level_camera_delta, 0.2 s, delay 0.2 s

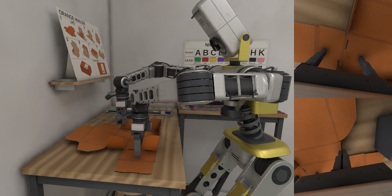R -114 296 914, 7 100 0, 11 -1 99, 3. L -27 334 693, 0 100 1, 12 -1 99, 100. Base. Camera 349, 0 18 98, 100 -1 0

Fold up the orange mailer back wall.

R533484495500499513498 L500514499499499500500 B500500500
